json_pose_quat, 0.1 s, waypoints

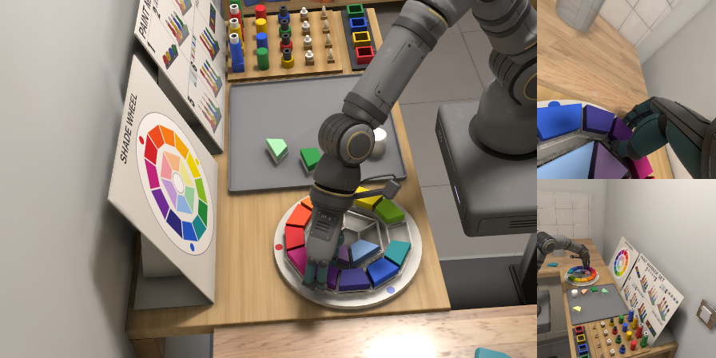R 436 330 35, 0 0 -100, 49 87 0, 25, tips 13 21 104, 17 58 105, 3 59 105. Base. Camera 468 880 865, 5 -67 -74, -100 2 -8
{"arm": {"position": [0.436, 0.330, 0.035], "rotation": [0.002, -0.252, -0.968, 0.000], "gripper": 0.025, "thumb": [0.013, 0.021, 0.104], "index": [0.017, 0.058, 0.105], "middle": [0.003, 0.059, 0.105]}, "base": [0.000, 0.000, 0.000]}

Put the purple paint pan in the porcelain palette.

{"arm": {"position": [0.436, 0.330, 0.036], "rotation": [0.000, -0.257, -0.966, 0.002], "gripper": 0.034, "thumb": [0.013, 0.016, 0.105], "index": [0.018, 0.062, 0.105], "middle": [0.003, 0.062, 0.105]}, "base": [0.001, 0.000, 0.000]}
